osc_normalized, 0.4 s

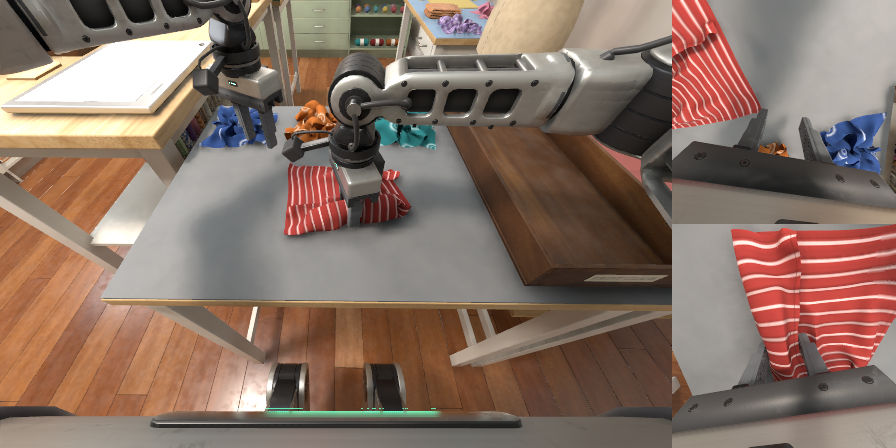R 401 -24 17, 0 0 -100, 97 26 0, 41. L 537 149 80, 0 0 -100, 50 86 0, 45. Base. Head 0 53. Camera 114 0 352, 61 0 -80, 0 -100 0

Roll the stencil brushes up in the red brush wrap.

[-0.011, 0.000, 0.012, 0.000, 0.010, -0.055, 0.30, 0.000, 0.000, 0.000, 0.000, 0.000, 0.000, 0.19, 0.000, 0.000, 0.000, 0.000, 0.000]
